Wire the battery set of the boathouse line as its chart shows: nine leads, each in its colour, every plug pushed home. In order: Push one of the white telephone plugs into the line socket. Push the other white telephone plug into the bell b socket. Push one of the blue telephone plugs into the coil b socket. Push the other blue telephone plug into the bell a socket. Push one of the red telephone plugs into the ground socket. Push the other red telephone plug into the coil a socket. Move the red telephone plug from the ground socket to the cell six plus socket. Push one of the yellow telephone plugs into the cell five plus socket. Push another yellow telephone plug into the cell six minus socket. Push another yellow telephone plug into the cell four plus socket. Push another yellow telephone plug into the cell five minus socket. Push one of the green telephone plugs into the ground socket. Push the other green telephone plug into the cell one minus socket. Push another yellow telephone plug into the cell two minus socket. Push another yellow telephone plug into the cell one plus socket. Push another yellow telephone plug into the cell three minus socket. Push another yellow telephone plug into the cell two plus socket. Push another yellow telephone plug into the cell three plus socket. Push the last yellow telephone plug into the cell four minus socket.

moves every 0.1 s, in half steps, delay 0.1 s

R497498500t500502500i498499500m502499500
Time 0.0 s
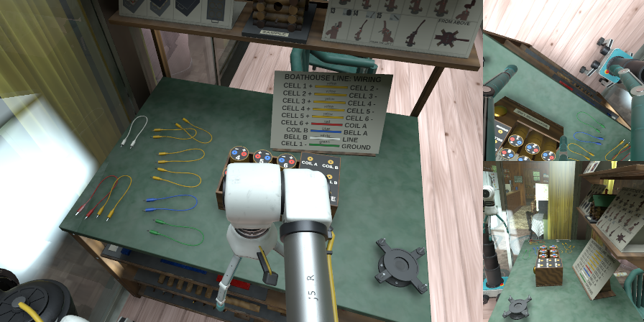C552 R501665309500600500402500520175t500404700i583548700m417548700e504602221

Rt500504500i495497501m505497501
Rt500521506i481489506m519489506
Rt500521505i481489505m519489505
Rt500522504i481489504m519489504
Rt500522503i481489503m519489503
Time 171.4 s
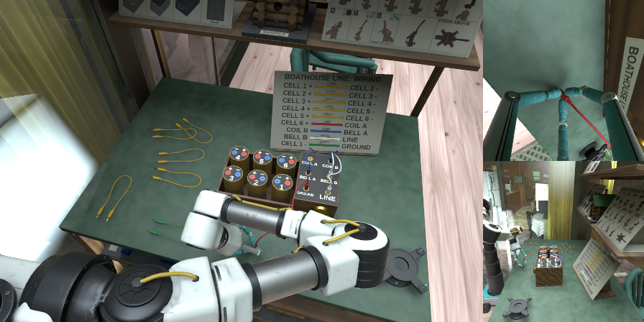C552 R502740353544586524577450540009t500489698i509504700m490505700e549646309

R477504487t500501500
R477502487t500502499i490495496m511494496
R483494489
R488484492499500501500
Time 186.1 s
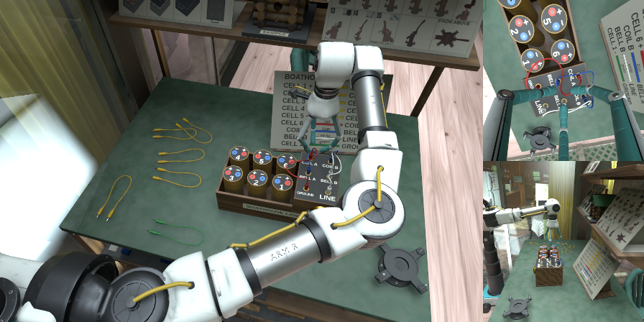C552 R548680402501600500582499558030t500479699i517510700m480512700e548623316

R473554408499424501500
R480574441499450501500
R489586471
R494588489499490501500
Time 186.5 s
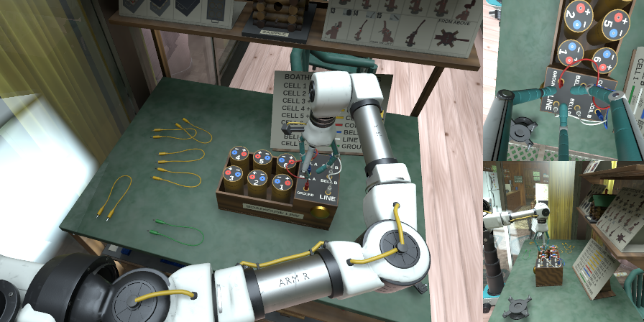C552 R545689387501600500551499586028t500479699i517510700m482511700e553626299

R496584496e502514491
R497572497
R497546497
hold
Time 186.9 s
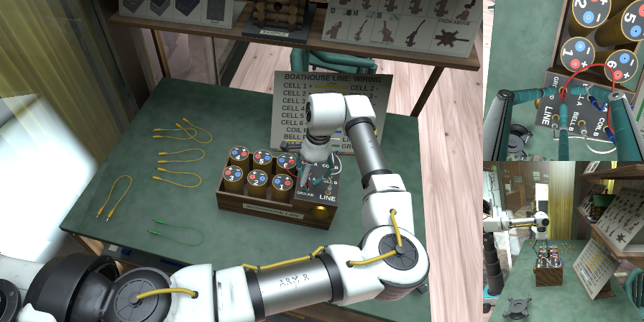C552 R544702386500600500549500587028t500479699i517510700m482511700e553629298

hold
hold
Rt500499501i500499500m501499500
Rt500504501i496497500m505497500
R497500500t500504500
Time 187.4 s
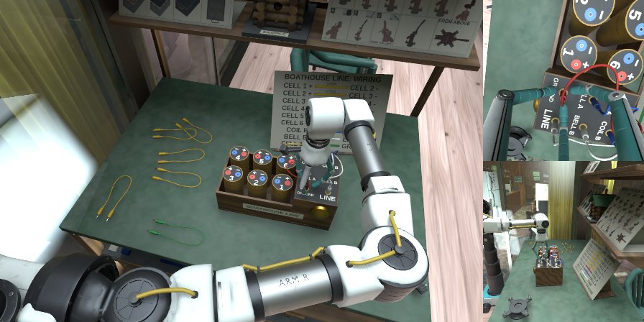C552 R544704386500600500549500587028t500479699i517510700m483510700e553630297

Rt500506500i495498500m505497500
Rt500506500i495498500m505497500
Rt500505500i496498500m505497500
Rt500506500i496497500m505497500
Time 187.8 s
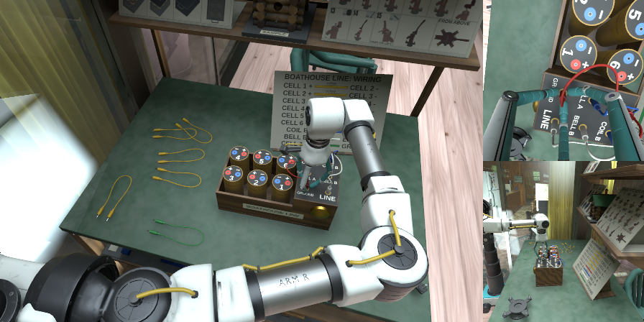C552 R544705386500600500549500587015t500486700i512507700m489507700e553630298

Rt500501500i496497500m505497500
Ri495497500m501499500
Rt500510496i491494496m510493495
Rt500519493i481489491m520488490
Ri482489490m520488490
hold
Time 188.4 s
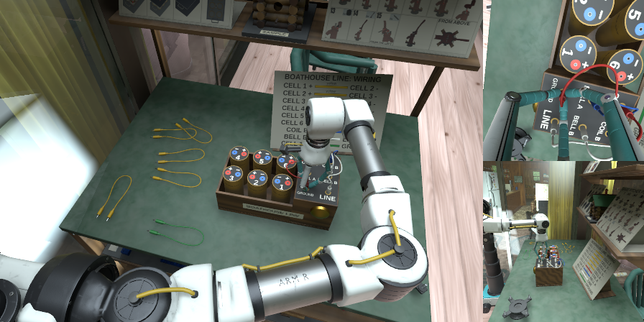C552 R544705386500600500549500587006t500489699i507505699m493505700e553630298

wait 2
R499492499
R499486499
R499482499
R496478499t500519493i480487490m521485489
R496472499t500521491i477486488m523484487
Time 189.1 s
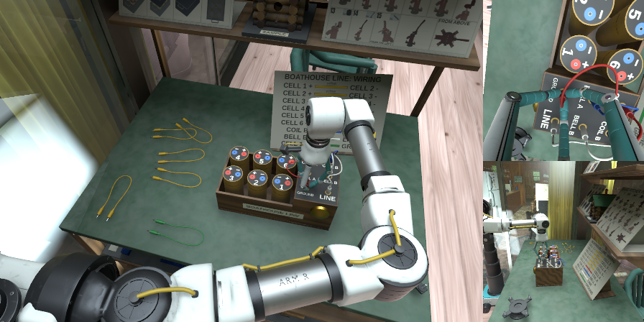C552 R544704386500600500549500587006t500489700i507505699m493505700e553630298

R496468499t500523490i475484486m526482485
R497464497m526482486
R497466497t500516495i483488492m518486491
R497472497
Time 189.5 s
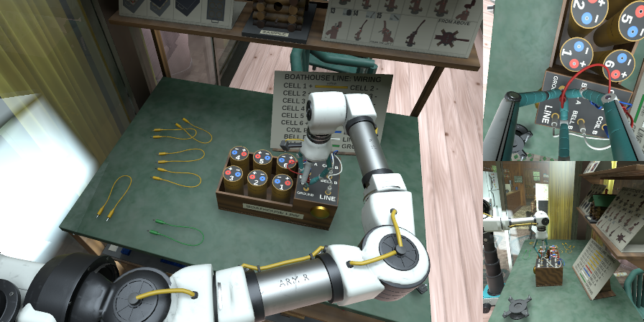C552 R544700387500600500549500587005t500489699i507505699m493505699e553629298

hold
Rt500517494
hold
hold
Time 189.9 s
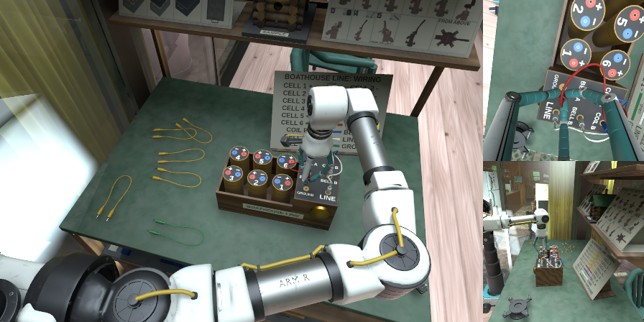C552 R544696386500600500549500587006t500489699i507505699m493505699e553628298

R497468506t500514495i487491494m514488493
R497440519499502499500t500511496i490492495m511489494
R493422553497504497500t500510497i492493496m509490495
R488430587494508495500t500509497i493494497m508491496
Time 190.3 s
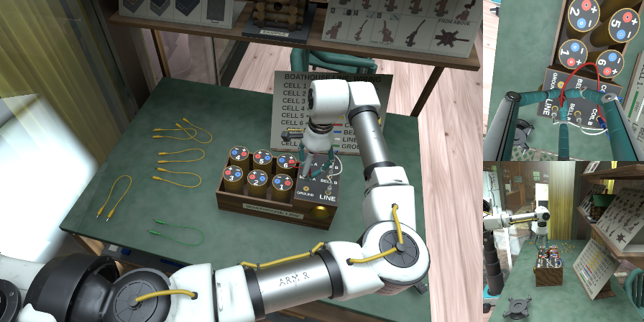C552 R544691388500600500550500587007t500488700i508504699m493504699e553627299

R484456621492508490500t500508497i494495497m507492496
R484480642492508488500t500508498m507493497
R483496649492508488500
R481504645494508486500
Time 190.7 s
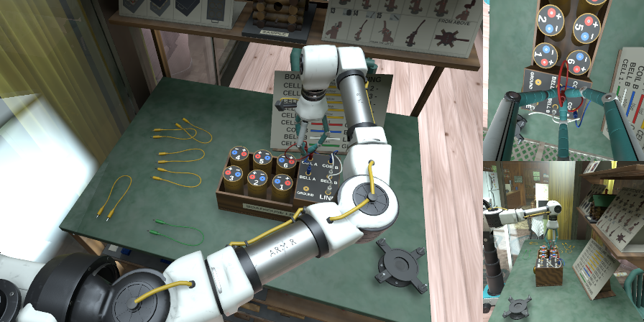C552 R543684408504600495554502584007t500488700i508504699m492504700e547624319

R476512616494506486500t500509497i493495497m508492496
R469524572494506486500
R466536499
R467548435
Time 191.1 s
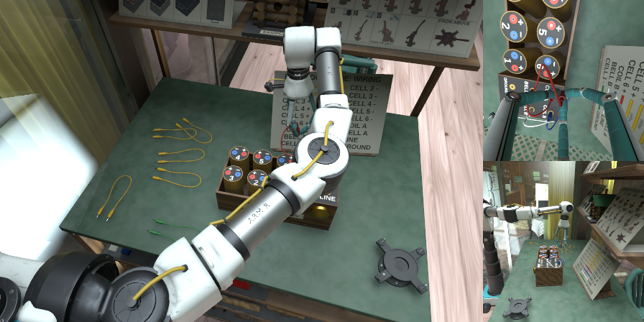C552 R539687426510599490557503582007t500488700i508504699m492504700e532622342

R475558412
R482560424501500499500e547524437
R488544459
R492524482
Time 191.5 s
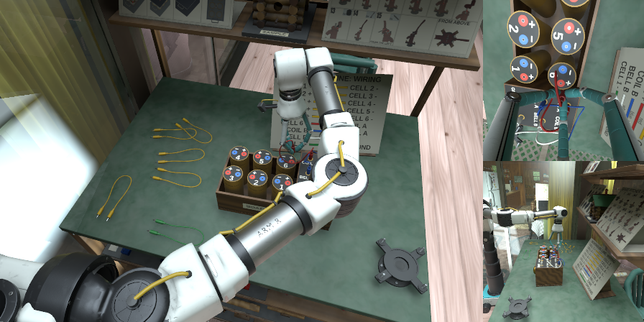C552 R536696414513599490557501582007t500488700i508504699m492504700e539626334

hold
hold
R497498497
Ri494495497m508493496
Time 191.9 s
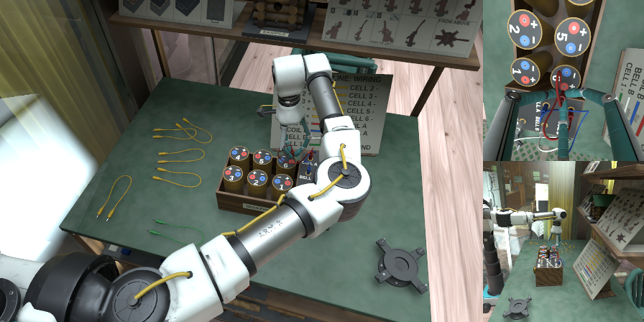C552 R535698413512599490557501582007t500488700i508504699m492504700e540627332

R499502499503500508500t500511497i492493497m510491496
R503508494511500521500t500511496i492493496m510491495
R507512493512502525500i491493496
R507512493
R501510499505500510500
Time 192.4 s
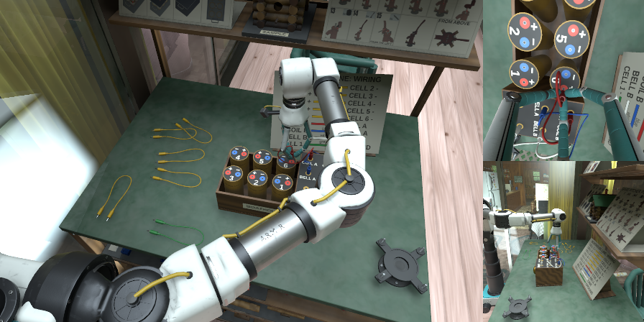C552 R535699413504600494557503582007t500488700i508504699m492504699e542629328

R496510502
R496510499
R497510497
R497508497
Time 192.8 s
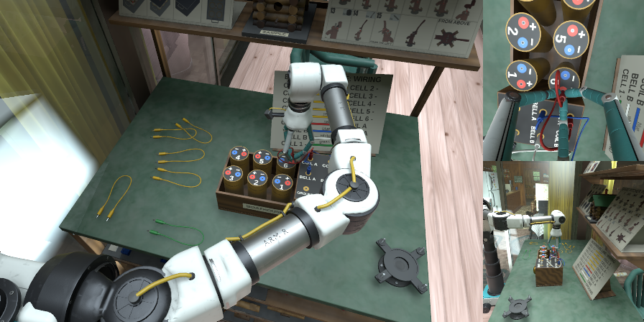C552 R536702413500600496557504582007t500488700i508504699m492504699e543630327

hold
hold
hold
R497502494504500496500t500513496i488491495m513489494
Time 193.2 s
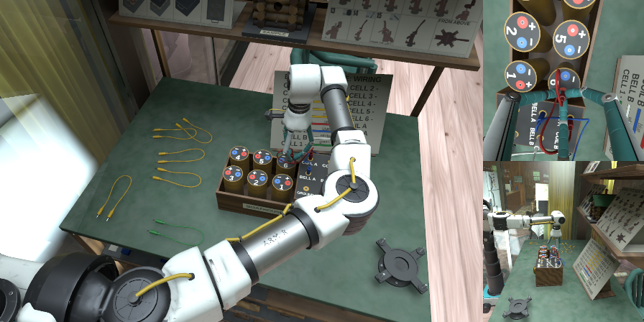C552 R536702413500600496557503582007t500488699i508504699m492504699e543630327

R495500493507500493500t500521492i479486490m522484489
R495502493t500525489i474483486m527481485
R498504496
R499508499
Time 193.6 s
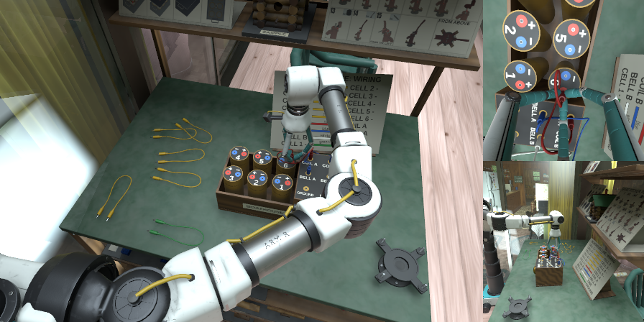C552 R536702413503600499557500582006t500489699i507504699m493504699e544630325

R499512499t500524490
R499516499
R500516497
R500516497
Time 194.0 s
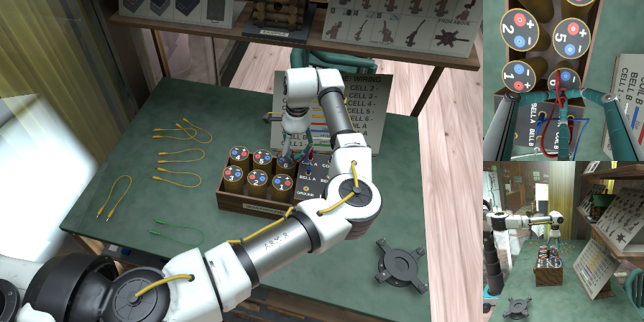C552 R536704413503600499557499582005t500489699i507504699m493504699e544631325

R500518497
R500518497
hold
hold
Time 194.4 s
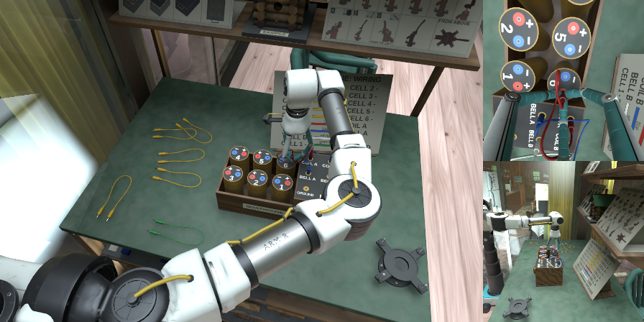C552 R536704413503600499557499582005t500489698i507504698m493504699e544631325

R500518497t500527489i470480483m531478482
R500516497t500531487i465479480m537479479
R500520497t500531486i464479479m537478478
R500522497t500531486m537478478
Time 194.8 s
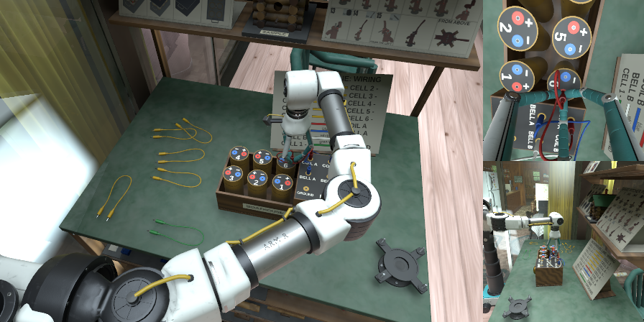C552 R536705413503600499557499582005t500490698i507505698m493504699e544631325

hold
hold
R501510499t500530487
R501500499t500518492i477485487m523484486
